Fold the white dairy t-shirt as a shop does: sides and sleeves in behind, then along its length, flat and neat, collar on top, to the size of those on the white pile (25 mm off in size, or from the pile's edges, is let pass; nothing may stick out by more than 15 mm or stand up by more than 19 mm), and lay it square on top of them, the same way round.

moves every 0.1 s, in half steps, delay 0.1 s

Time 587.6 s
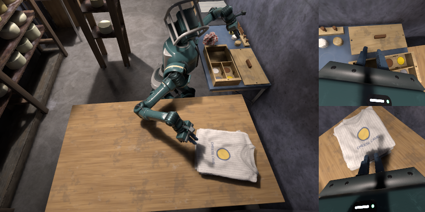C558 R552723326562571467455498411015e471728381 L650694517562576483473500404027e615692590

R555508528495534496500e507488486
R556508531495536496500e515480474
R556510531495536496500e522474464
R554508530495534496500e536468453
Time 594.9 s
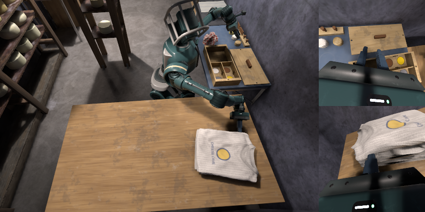C558 R629753350489531406401500512000e584689374 L650694517562576483473500404027e616692590

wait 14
R501500507
R501500516
R501500521
R501500521
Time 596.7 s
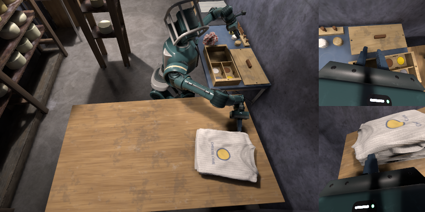C558 R629753352489531406401500512000e584689375 L650694517562576483473500404027e616692590

R501498525
R501494531
R501494536
R500494533e512492517
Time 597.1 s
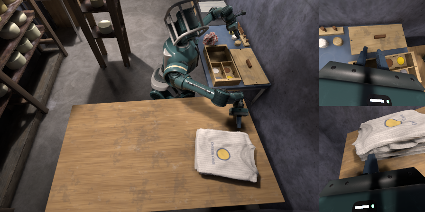C558 R630752358489531406401500512000e586689377 L650694517562576483473500404027e616692590

R500496520
hold
hold
R501480498516498499500
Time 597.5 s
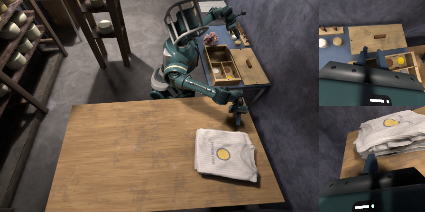C558 R630751361489531406401500512000e588688379 L650694517562576483473500404027e616692590

R500458496532496498510
R499446493537496497508
R499450488537496497516
R497462465529496498500
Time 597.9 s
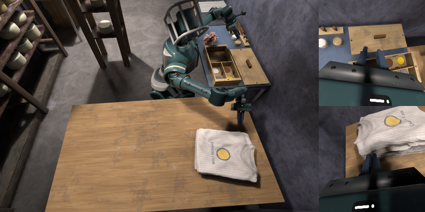C558 R630743360492552415400499509006e580681373 L650694517562576482472500404027e616692590

R492474441522496500519
R492480428519498498500
R494480429517498497511
R493480430518498500500
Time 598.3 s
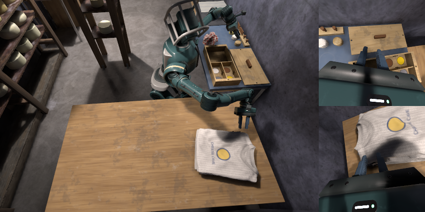C558 R628737348495566425400500507032e566678364 L650694517562576482472500404027e615692590

R494480429518498500504
R492480428519498498500
R492482428517498497500
R493492426510498498500
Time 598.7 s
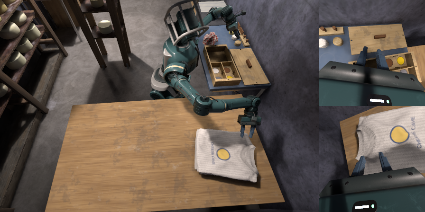C558 R627733332496576435400500505040e557680358 L650694517562576482472500404027e615692590

R493504421
R493510417
R493510417
R492512419
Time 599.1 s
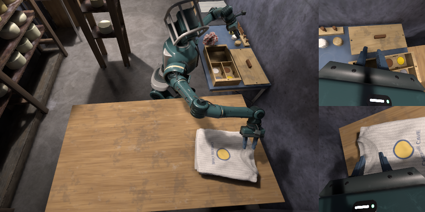C558 R625733315497578437400500505040e553683356 L650694517562576483473500404027e615692590

R494512420
R495512418
R494510420
R494510420
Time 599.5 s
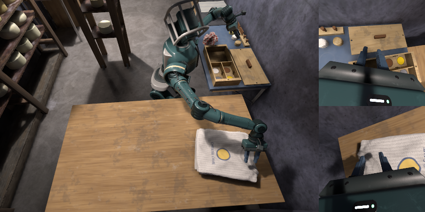C558 R623736296497578437400500505040e554686356 L650694517562576483473500404027e616692590

R494510420
R496510425
R497510432
R497518450
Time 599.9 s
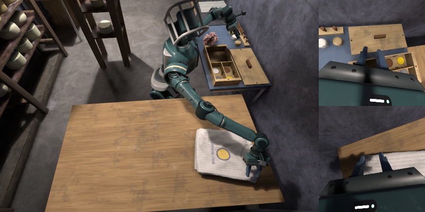C558 R621738279497578437400500505040e562691358 L650694517562576483473500404027e616692590

R499534473
R501542489
R501544494
R502532496
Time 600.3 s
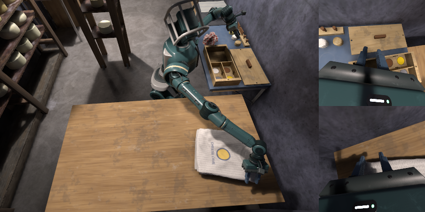C558 R621745273497578437400500505040e569698361 L650694517562576483473500404027e616692590

R501514498
hold
hold
R500500500
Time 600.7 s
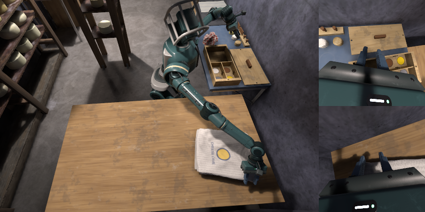C558 R621748273497577437400500505040e570700362 L650694517562576483473500404027e616692590

R501508498
R502516496
R501520498
R500518500
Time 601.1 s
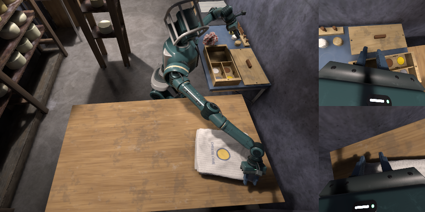C558 R621751273497577437400500505040e572702363 L650694517562576483473500404027e616692590

R499510502
R503506508
R502502510
R499502511
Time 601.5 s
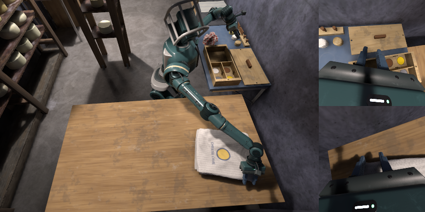C558 R621753274497577437400500504040e571703362 L650694517562576483473500404027e616692590

R499502511
R500502509
R501500507
R501500507
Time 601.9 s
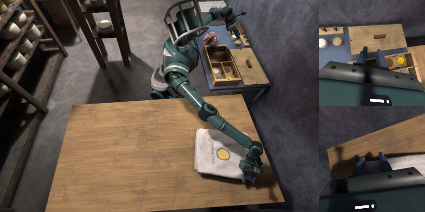C558 R621753276497577437400500505040e567701360 L650694517562576483473500404027e616692590

R500500509
R500500509
hold
hold
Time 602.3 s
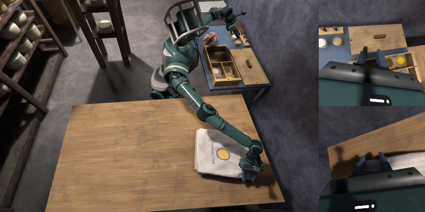C558 R621753277497577437400500505040e565699359 L650694517562576483473500404027e616692590

hold
hold
R500496491
R496490480
R484486483
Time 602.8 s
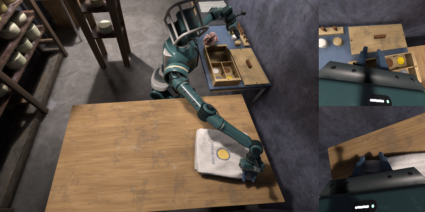C558 R621752276497577437400500505040e566700359 L650694517562576483473500404027e616692590

R469484490
R461482493
R461484497
R460490501
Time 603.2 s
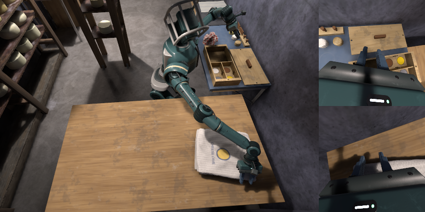C558 R615749274497577437400500505040e560697356 L650694517562576483472500404027e616692590

R455496501
R454500503
R458500504
R474500503
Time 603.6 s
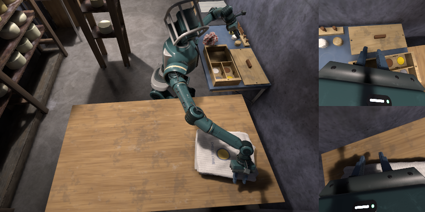C558 R605748275497578437400500504040e548695352 L650694517562576483472500404027e616692590

hold
hold
hold
R515478510
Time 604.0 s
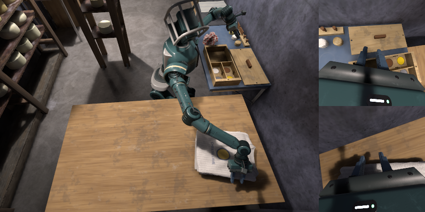C558 R603748275497578437400500505040e543695351 L650694517562576483473500404027e616692590

R532458522
R538466540
R535488552
R537496557
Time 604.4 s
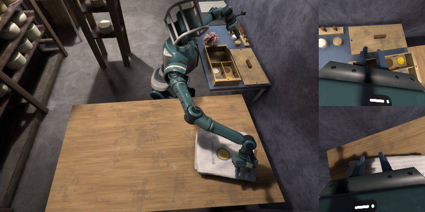C558 R609742281497578437400500505040e546693352 L650694517562576483473500404027e616692590

R535498556
R522510537
R507524514
R500532504
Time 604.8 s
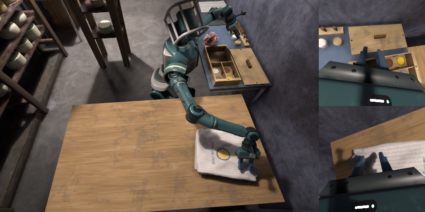C558 R615743291497577437400500505040e548692353 L650694517562576483473500404027e616692590

R501530503
R501518503
hold
hold
